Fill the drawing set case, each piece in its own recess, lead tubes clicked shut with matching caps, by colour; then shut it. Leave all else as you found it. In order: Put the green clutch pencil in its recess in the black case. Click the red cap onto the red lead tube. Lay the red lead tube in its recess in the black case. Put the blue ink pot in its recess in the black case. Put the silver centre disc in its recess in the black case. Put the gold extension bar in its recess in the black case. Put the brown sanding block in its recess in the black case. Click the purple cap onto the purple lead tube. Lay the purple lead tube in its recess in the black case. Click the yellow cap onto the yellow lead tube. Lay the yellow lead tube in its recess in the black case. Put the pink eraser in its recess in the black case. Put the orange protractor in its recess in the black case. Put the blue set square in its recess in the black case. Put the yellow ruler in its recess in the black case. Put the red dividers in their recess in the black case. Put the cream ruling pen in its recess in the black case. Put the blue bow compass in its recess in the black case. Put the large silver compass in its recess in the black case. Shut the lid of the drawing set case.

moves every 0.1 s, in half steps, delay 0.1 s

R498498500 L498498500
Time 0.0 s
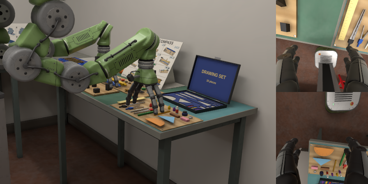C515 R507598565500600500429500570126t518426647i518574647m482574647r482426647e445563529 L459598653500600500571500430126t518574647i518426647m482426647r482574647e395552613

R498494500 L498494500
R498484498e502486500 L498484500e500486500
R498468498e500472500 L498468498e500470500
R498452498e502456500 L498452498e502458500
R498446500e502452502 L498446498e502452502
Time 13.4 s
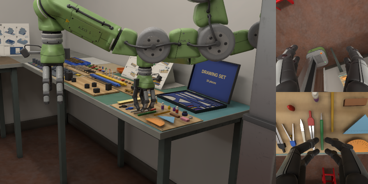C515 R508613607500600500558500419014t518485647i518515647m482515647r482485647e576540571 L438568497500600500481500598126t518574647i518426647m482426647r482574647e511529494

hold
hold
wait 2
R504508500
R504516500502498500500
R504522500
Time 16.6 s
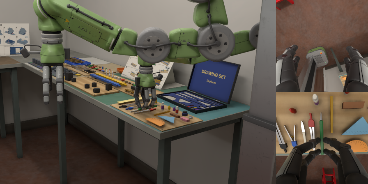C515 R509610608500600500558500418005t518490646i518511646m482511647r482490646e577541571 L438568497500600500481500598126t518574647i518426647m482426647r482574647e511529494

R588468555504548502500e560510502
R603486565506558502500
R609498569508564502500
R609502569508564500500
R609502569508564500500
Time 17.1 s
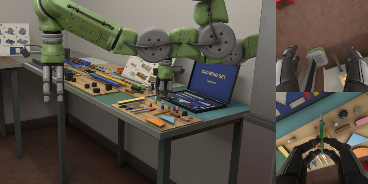C515 R532605623498600506515506401005t518490646i518511646m482511647r482490646e592544571 L438568497500600500481500598126t518574647i518426647m482426647r482574647e511529494

R609500569508564498500
R609502569508564496500
R607500571508564496500
R609502569508566496500
R607500569508564496500
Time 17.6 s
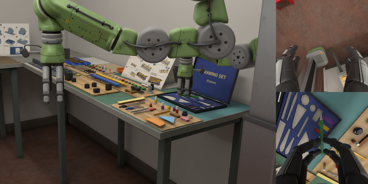C515 R559605641505599512460513409005t518490646i518511646m482511647r482490646e602548572 L438568497500600500481500598126t518574647i518426647m482426647r482574647e511529494

R603500567508562494500
R599502565506560494500
R586506557506552494500
R572514547504540494500
R552524534504524496500
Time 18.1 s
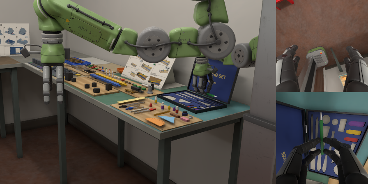C515 R584606657515598511421519441005t518490646i518511646m482511647r482490646e607548579 L438568497500600500481500598126t518574647i518426647m482426647r482574647e511529494

R534534520502512498500
R516532508
R506524502
hold
hold
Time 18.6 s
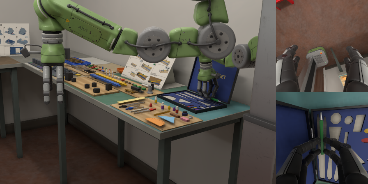C515 R590613661517598511417520448005t518490646i518511646m482511647r482490646e608549583 L438568497500600500481500598126t518574647i518426647m482426647r482574647e511529494

hold
hold
hold
hold
hold
R502500498
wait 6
R508500504500502500500
R514502510
R514506510
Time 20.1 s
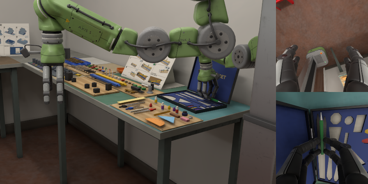C515 R590614661518598511417521448005t518490646i518511646m482511647r482490646e608550583 L438568497500600500481500598126t518574647i518426647m482426647r482574647e511529494

R512508508
R508508504
R506506502
hold
R502502498t500504499i500495499m500495498r500505499
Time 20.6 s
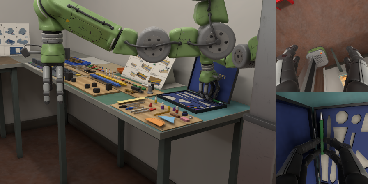C515 R593616663518598511417521449005t518490646i518511646m482511647r482490646e609550584 L438568497500600500481500598126t518574647i518426647m482426647r482574647e511529494

Rt500501499i500498499m500498499r500502499
Rt500499500i500501500m500501500r500499500
Rt500499500m500501500
Rt500498500i500502500m500502500r500498500
Rt500498500i500502500m500502500r500498500
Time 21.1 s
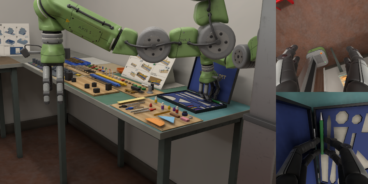C515 R593616663518598511417521449008t518488647i518512647m482512647r482488647e609550584 L438568497500600500481500598126t518574647i518426647m482426647r482574647e511529494

hold
Rt500499500
Rt500499500r500499500
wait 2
R496490506500500502500t500505500i500495500m500495500r500505500
R490482516498500506500
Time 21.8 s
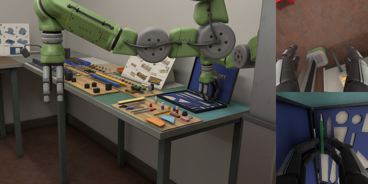C515 R593616663518598511417521449012t518486647i518514647m482514647r482486647e609550584 L438568497500600500481500598126t518574647i518426647m482426647r482574647e511529494

R480482532492500514500t500505500i500495500m500495500r500505500
R472492544486500520500t500505500i500494500m500494500r500506500
R472496548486500522500t500505500i500494500m500494500r500505500
R476500540488500520500t500502499i500497499m500497499r500503499
R484500526t500506497i500491496m500491496r500509496
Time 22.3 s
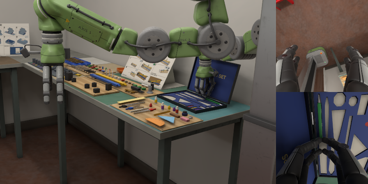C515 R586614672504600502415505448000t518493647i518507647m482507647r482493647e607543596 L438568497500600500481500598126t518574647i518426647m482426647r482574647e511529494

R490502514498500506500i500491496
R496506502t500505499i500494498m500494498r500507498
R500508500i500494498m500494498r500506498
R502508498
R502504500
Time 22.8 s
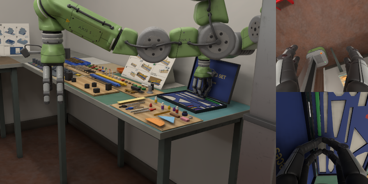C515 R584615675500600500415500448000t518494647i518506647m482506647r482494647e606540602 L438567497500600500481500598126t518574647i518426647m482426647r482574647e511529494

R502502496t500504498
R504500494i500494497
Rt500503498
R504498494m500494497r500505497
hold
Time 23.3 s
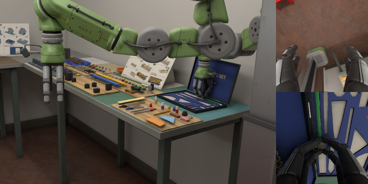C515 R584616675500600500415500448000t518494647i518506647m482506647r482494647e606541602 L438567497500600500481500598126t518574647i518426647m482426647r482574647e511529494

hold
R502494500i500495498m500495498r500505498
R502492498
R502486498t500503498
R502482498
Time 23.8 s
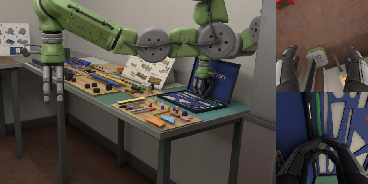C515 R584615674500600500415500448000t518494646i518506647m482506647r482493647e607541601 L438568497500600500481500598126t518574647i518426647m482426647r482574647e511529494

R502484498m500496498
Rr500505498
Rt500503499i500496498
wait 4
Rt500502499r500504498
hold
hold
Rm500496498
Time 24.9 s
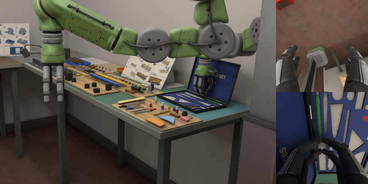C515 R584613674500600500415500448000t518493646i518506646m482506646r482494646e607541601 L438568497500600500481500598126t518574647i518426647m482426647r482574647e511529494

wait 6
R500498498
hold
Rm500497498
hold
hold
R502486498r500503498
R498470498i500497498
R484456490500506500500t500499499i500501499m500500499r500499499
R462452478500514500500t500492500i500508500m500508500r500492500
R436464462500530500500t500488500i500512501m500513501r500487501
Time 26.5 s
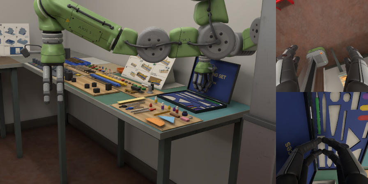C515 R583608674500600500414500449000t518493646i518507646m482507646r482493646e606540600 L438567497500600500481500598126t518574647i518426647m482426647r482574647e511529494

R412482453500544500500i500511501
R400498447498550500500m500507501r500493501
R398504445498552500500t500499500m500502500r500498500
R400506447500554502500
R398506445500554502500i500499500m500499500r500501500
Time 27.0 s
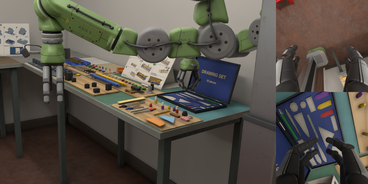C515 R561604662501600500402501483021t518481646i518518647m482519647r482481647e597541594 L438568497500600500481500598126t518574647i518426647m482426647r482574647e511529494

R400506445500554502500
R402506447500554502500t500501500
R406506449500552502500
R412504453500548502500m500499500r500501500
R424508459500540502500
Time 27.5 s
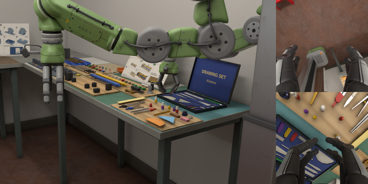C515 R535606649500600500404500530019t518482646i518518647m482518647r482482646e585541590 L438568497500600500481500598126t518574647i518426647m482426647r482574647e511529494

R438512464500532502500
R456518474500522502500
R470524482500512502500
R486524490
R496518496
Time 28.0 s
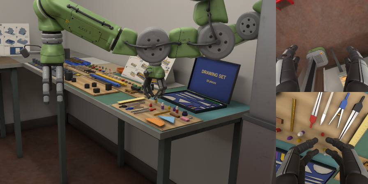C515 R520610641500600500415500553019t518483646i518517647m482517647r482483646e576538589 L438568497500600500481500598126t518574647i518426647m482426647r482574647e511529494

R504508500
hold
hold
hold
R502500498
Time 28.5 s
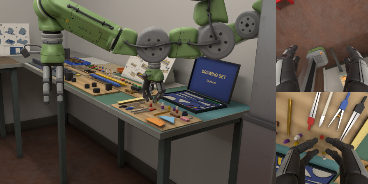C515 R519613641500600500415500553019t518483646i518517647m482517647r482483646e576538589 L438568497500600500481500598126t518574647i518426647m482426647r482574647e511529494

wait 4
R504498500
hold
hold
hold
R504508500
R504516500
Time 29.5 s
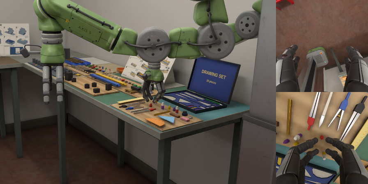C515 R519613641500600500415500553019t518483646i518517647m482517647r482483646e576538589 L438568497500600500481500598126t518574647i518426647m482426647r482574647e511529494

R504522500
R502518500500500500500
R502514500
R504508500
R504502500
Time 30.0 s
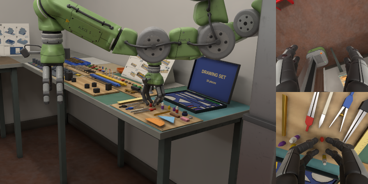C515 R519618641500600500415500553019t518483646i518517647m482517647r482483646e575537590 L438568497500600500481500598126t518574647i518426647m482426647r482574647e511529494

hold
hold
Rt500502501i500497500m500497500r500502500
Rt500504501i500494500m500495500r500505500
Rt500504500
Rt500505500m500496500r500505500
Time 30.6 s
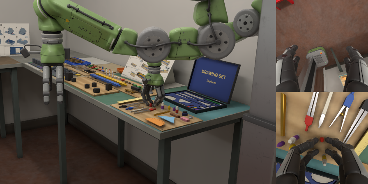C515 R519618641500600500415500553015t518484647i518515647m482515647r482484646e575538590 L438568497500600500481500598126t518574647i518426647m482426647r482574647e511529494

Rt500504498i500494498m500495498r500505498
Rt500506497i500492496m500493497r500506497
hold
Rt500506499i500491497m500495499r500504499
Rt500506499
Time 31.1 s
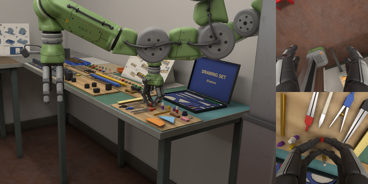C515 R519618641500600500415500553009t518487646i518512646m482507644r482492644e575538590 L438568497500600500481500598126t518574647i518426647m482426647r482574647e511529494

hold
Rm500498499
hold
Rt500505498i500492497m500499499
R502494498i500493498r500501500
R502488498
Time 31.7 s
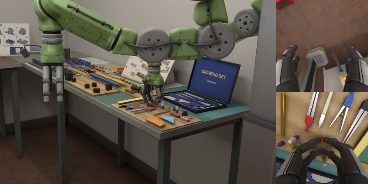C515 R519618641500600500415500553009t518488647i518512647m482506645r482493645e575538590 L438568497500600500481500598126t518574647i518426647m482426647r482574647e511529494

R504480498i500492497
R506464498
R516454490
R538450472
R566458447i500493497m500499500
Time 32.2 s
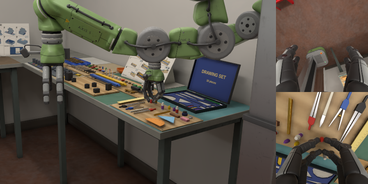C515 R520612640500600500415500552009t518488647i518512647m482507644r482492645e577540588 L437568497500600500481500598126t518574647i518426647m482426647r482574647e511529494

R583468431
R589478427
R583488433
R572494443
R556504456
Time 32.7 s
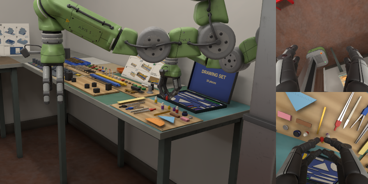C515 R539604625499600501415499553009t518488647i518512647m482507645r482492645e595553572 L438567497500600500481500598126t518574647i518426647m482426647r482574647e511529494

R544514468
R526520482
R512518492
R504510498
hold
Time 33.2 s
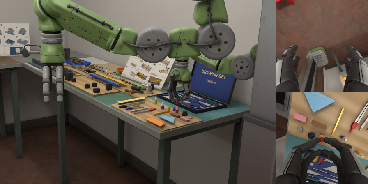C515 R548607618500600500415500553009t518488647i518512647m482507645r482492645e603556565 L438568497500600500481500598126t518574647i518426647m482426647r482574647e511529494

R502500500
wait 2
R504502500
R504506500
R504510500
R504510500
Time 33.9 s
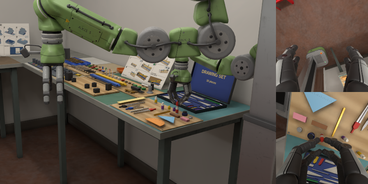C515 R548608618500600500415500553009t518488647i518512647m482507645r482492645e603557565 L438568497500600500481500598126t518574647i518426647m482426647r482574647e511529494

R502508500
R502506500t500503499i500495499m500499500r500500499
R502506498t500501500i500498500m500499500r500501500
Rt500499500i500501500m500501500r500499500
R502502500t500499500m500502500
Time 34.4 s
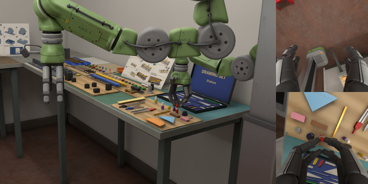C515 R548610618500600500415500553010t518487647i518513647m482507645r482492645e603557565 L438568497500600500481500598126t518574647i518426647m482426647r482574647e511529494

Rt500498499i500502499m500503500r500498500
Rt500497500i500503500m500503500r500497500
Rt500496500i500504500m500504500r500495500
Ri500503500m500505501r500495501
Rt500499500i500501500m500505501r500495501
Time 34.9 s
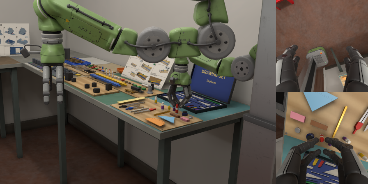C515 R548611618500600500415500553016t518484647i518516647m482510645r482489645e603557565 L438568497500600500481500598126t518574647i518426647m482426647r482574647e511529494

R504496498m500505501r500496501
R504490498
R502482498t500504500i500497500m500499501r500501501
R502476498t500506500i500494500m500496501r500504501
R502478498t500506500
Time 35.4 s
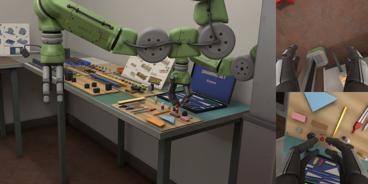C515 R548609618500600500415500553017t518483647i518517647m482516646r482484646e603557565 L438568497500600500481500598126t518574647i518426647m482426647r482574647e511529494

R502486500t500506500i500494500m500495500r500505500
R502496500t500506500i500494500m500494500r500506500
R502502500t500506500i500494500m500494500r500506500
R502504500t500505500i500494500m500494500r500506500
R502504500t500506498i500492497m500493497r500508497
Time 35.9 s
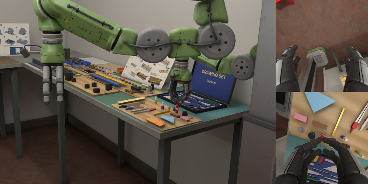C515 R548607618500600500415500553000t518493647i518508647m482508647r482491647e603556565 L438568497500600500481500598126t518574647i518426647m482426647r482574647e511529494

R502506498t500518490i500475486m500476486r500524486
R504510498t500513493i500482490m500482490r500518490
R506514496t500509495i500487493m500488494r500512494
R506520496t500507497i500489495m500491496r500509496
R508524496i500490496
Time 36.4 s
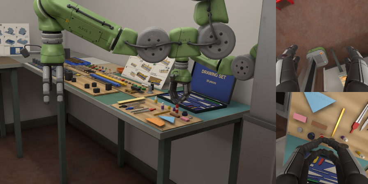C515 R548607617500600500415499553000t518496646i518506646m482505646r482495646e603557565 L438568497500600500481500598126t518574647i518426647m482426647r482574647e511529494

Rm500491497
Rt500506498r500509496
Rm500491496
hold
R508522498
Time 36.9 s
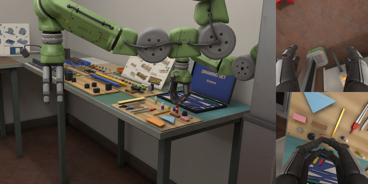C515 R548608617499600500415499553000t518496646i518507646m482506647r482494646e604557565 L438568497500600500481500598126t518574647i518426647m482426647r482574647e511529494

R508524498
R508528496
R510532496
R510534496
hold
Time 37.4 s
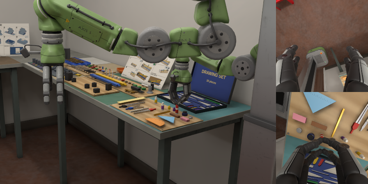C515 R547608617498600500415498553000t518497645i518507646m482506647r482494646e604557565 L438567497500600500481500598126t518574647i518426647m482426647r482574647e511529494

hold
R510538498
R512542498
R512544496
R512546496
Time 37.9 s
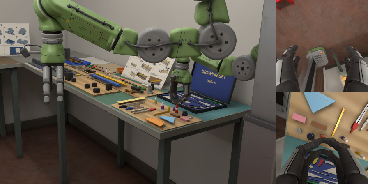C515 R548608617497600500415498552000t519497645i518508646m482506647r482494646e604557565 L438567497500600500481500598126t518574647i518426647m482426647r482574647e511529494

hold
hold
R510536496
R508526498
R504516498
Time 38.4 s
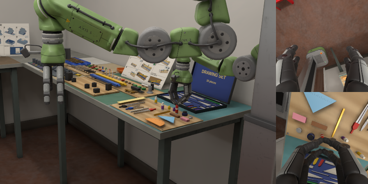C515 R548608617497600500415497552000t519498645i518509646m482506647r482494646e604558565 L438567496500600500481500598126t518574647i518426647m482426647r482574647e511529494

R502506500
R502498500
R502494500
R502492498
R504492498
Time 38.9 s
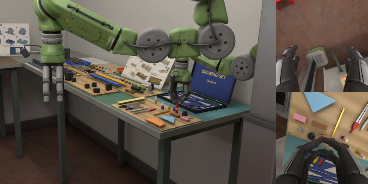C515 R548607618500600500415500552000t519496646i518508647m482506647r482494646e603557565 L437568497500600500481500598126t518574647i518426647m482426647r482574647e511529494

R504494498i500488495m500490496r500510496
Rt500507497i500487494m500489495r500511495
Rt500508496i500485493m500488494r500512494
Rt500509496i500484493m500486494r500514494
Rt500510495i500483492m500485493r500515493
Rt500511494i500482491m500484492r500516492
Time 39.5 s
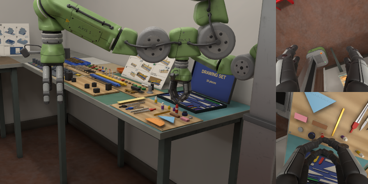C515 R548606618500600500415500553000t519496646i518507647m482505647r482494647e603557565 L438567497500600500481500598126t518574647i518426647m482426647r482574647e511529494

Rt500509495i500484492m500487493r500514493
Rt500499498i500495496m500497497r500503497
Rt500489500i500507499m500509499r500492499
Rt500486500i500512500m500513500r500487500
hold
Ri500507501m500507501r500493501
Rt500499500
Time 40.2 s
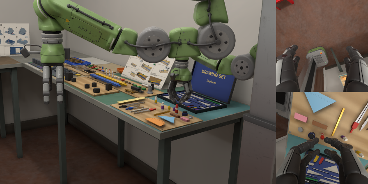C515 R548606618500600500415500553016t519483646i518516646m482515646r482484646e603557565 L438568497500600500481500598126t518574647i518426647m482426647r482574647e511529494

hold
R502506500
R500516500i500499499m500499500r500501500
R500524500i500499499
R502526500i500499500
